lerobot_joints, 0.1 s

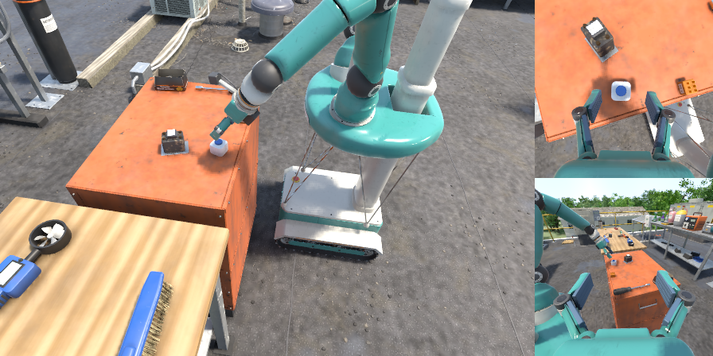R joints 15 -1 122 71 77 55, 404 -121 1174, 27 96 -7, 96 -27 2, 96. L joints 39 8 112 26 34 99, 450 435 947, 52 -18 -83, -32 -95 0, 70. Torso joints 492. Camera 254 1102 1496, 6 -67 -74, -99 -14 5
{"right_j1.pos": 15.3, "right_j2.pos": -1.3, "right_j3.pos": 122.3, "right_j4.pos": 70.6, "right_j5.pos": 76.8, "right_j6.pos": 54.6, "right_grip.pos": 100, "left_j1.pos": 39.1, "left_j2.pos": 7.6, "left_j3.pos": 111.8, "left_j4.pos": 25.6, "left_j5.pos": 33.7, "left_j6.pos": 98.6, "left_grip.pos": 73, "t1.pos": 492.2}

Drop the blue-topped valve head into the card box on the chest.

{"right_j1.pos": 15.3, "right_j2.pos": -1.2, "right_j3.pos": 122.2, "right_j4.pos": 70.6, "right_j5.pos": 76.9, "right_j6.pos": 54.6, "right_grip.pos": 100, "left_j1.pos": 38.8, "left_j2.pos": 11.1, "left_j3.pos": 111.4, "left_j4.pos": 25.9, "left_j5.pos": 30.7, "left_j6.pos": 97.7, "left_grip.pos": 73, "t1.pos": 492.3}
